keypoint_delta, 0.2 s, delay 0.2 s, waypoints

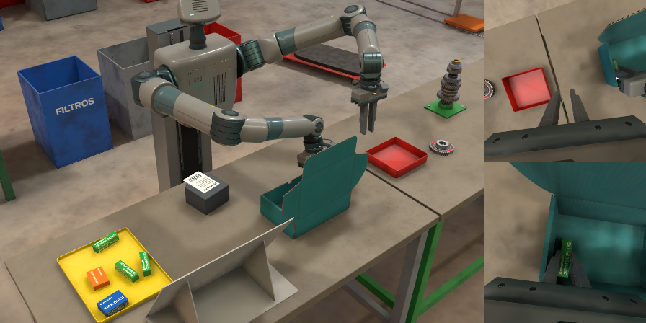R 273 1238 1569, 15 97 -21, -80 0 -61, 23. L 454 1059 1709, 5 100 -8, -87 0 -49, 24. Base. Camera 1266, 0 57 82, 100 1 0

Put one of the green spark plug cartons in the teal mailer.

R500506500483501486520501514 L500499500500500499500499499 B500500500
